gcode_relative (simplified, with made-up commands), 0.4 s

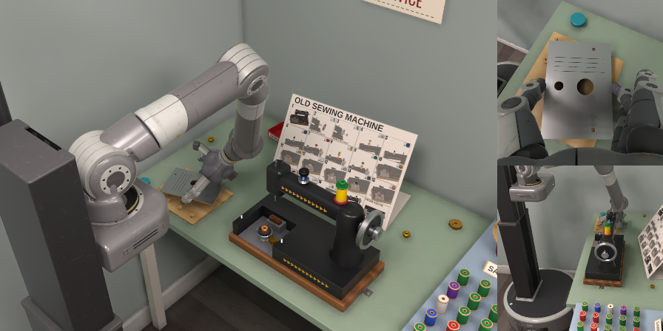R 515 236 39, -23 60 -77, 93 38 2, 118, tips 0 -74 176, 30 107 171, 0 67 179, -30 102 174. Base. Camera -494 -939 1321, 57 54 -62, 67 -74 -2

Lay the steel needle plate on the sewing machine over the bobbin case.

G91 G1 X-0.9 Y-0.6 Z15.3 A0.0 B0.0 C1.0 S102.8
